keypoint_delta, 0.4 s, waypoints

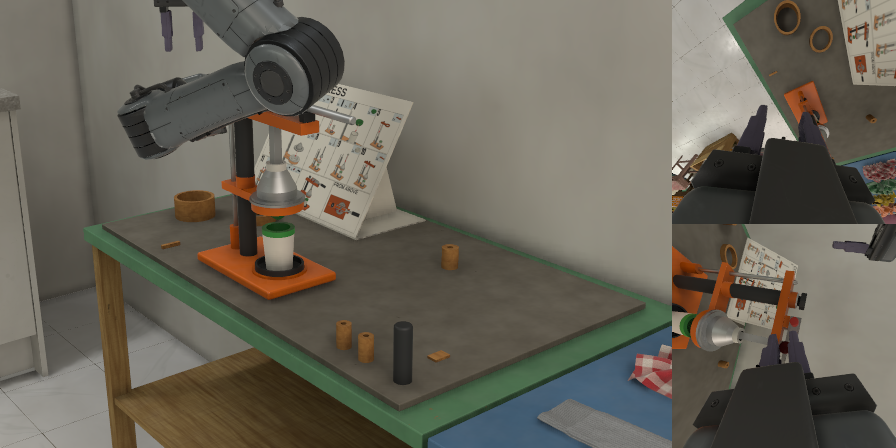R -188 349 1588, 28 22 93, -22 -93 28, 16. L -293 285 1856, 0 100 0, 100 0 1, 47. Base. Camera 1467, 0 33 94, 100 1 0

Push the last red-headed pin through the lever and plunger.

R508499510496483506503512496 L500500500500500500500500500 B500500500
